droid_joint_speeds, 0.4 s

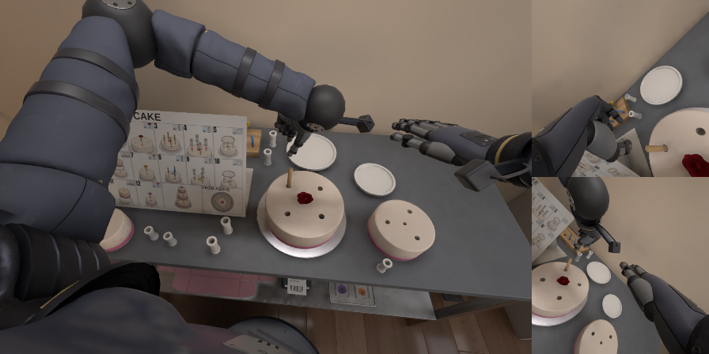R joints 107 54 -103 128 65 -51 51, 480 -106 315, 12 9 -99, 81 57 14, 29, tips 56 104 74, 27 143 97, 4 154 102, -18 145 98, -40 123 85. L joints 103 28 -114 107 61 -90 101, 542 159 221, -9 22 -97, -91 -41 -1, 21, tips 15 -22 124, 15 -72 126, 6 -44 73, -10 -41 64, -21 -39 58. Torso joints 691. Base. Head 25 53. Camera 117 30 664, 55 26 -80, 42 -91 0

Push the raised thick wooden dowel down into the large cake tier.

[-0.51, -0.56, 0.03, -0.14, -1.02, -0.08, 0.75, 0.69, 0.000, 0.000, 0.000, 0.000, 0.000, 0.000, 0.000, 0.000, 0.000, 0.000, 0.000, 0.000, 0.000, 0.000, 0.000, 0.05, 0.24, -0.06, -0.40, 0.10, 0.04, -0.21, 0.78, 0.000, 0.000, 0.000, 0.000, 0.000, 0.000, 0.000, 0.000, 0.000, 0.000, 0.000, 0.003, 0.000, 0.000, 0.000, 0.002, 0.000, 0.000, 0.000, 0.00, 0.00]
